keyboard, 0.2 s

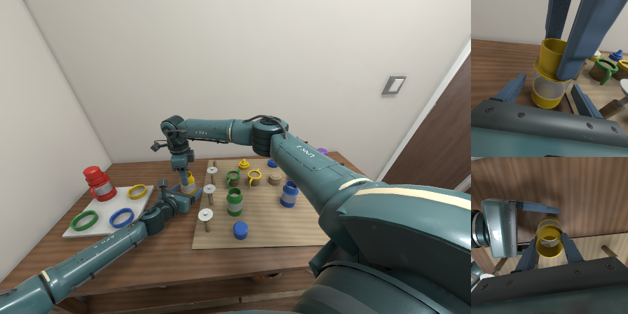R -193 407 465, 1 100 0, -14 0 99, 45. L -192 468 464, 23 30 92, 97 1 -25, 88. Base. Head -35 34. Camera 1333, 0 56 83, 100 0 0

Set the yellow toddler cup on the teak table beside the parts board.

R> f3 x10
